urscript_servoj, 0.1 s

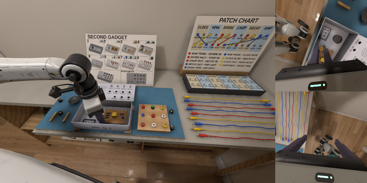R joints 164 79 -129 117 -62 115 -70, 300 -386 254, 0 0 -100, -94 -33 0, 128. L joints 94 66 -95 132 -90 88 21, 334 251 45, 0 0 -100, 70 71 0, 17. Torso joints 304. Base. Camera 148 24 456, 68 21 -70, 30 -95 0
servoj([2.8648, 1.3784, -2.2429, 2.0364, -1.0874, 2.0099, -1.2162]) # right
rq_move(0) # right
servoj([1.6323, 1.1556, -1.6573, 2.3106, -1.5764, 1.5301, 0.3736]) # left
rq_move(221) # left
set_torso([0.304])
set_base([0.000, 0.000, 0.0000])

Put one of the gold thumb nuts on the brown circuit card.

servoj([2.8636, 1.3814, -2.2443, 2.0396, -1.0900, 2.0083, -1.2158]) # right
servoj([1.6352, 1.1572, -1.6651, 2.3105, -1.5779, 1.5239, -0.1029]) # left
rq_move(255) # left
set_torso([0.305])
set_base([0.000, 0.000, -0.0001])
